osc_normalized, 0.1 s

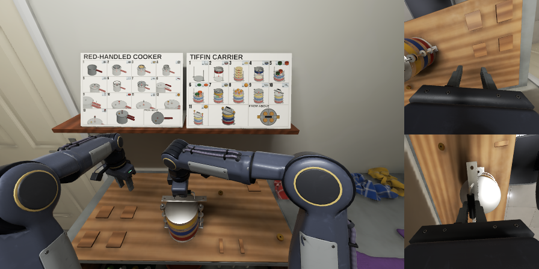R 433 73 241, 19 0 -98, -98 1 -19, 15. L 484 329 211, 0 0 -100, 34 94 0, 42. Base. Head 0 31. Camera 63 2 723, 86 0 -51, 0 -100 0

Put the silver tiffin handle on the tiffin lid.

[-0.009, 0.009, -0.004, 0.006, -0.001, -0.001, 1.00, 0.000, 0.000, 0.000, 0.000, 0.000, 0.000, 0.23, 0.000, 0.000, 0.000, 0.000, 0.000]
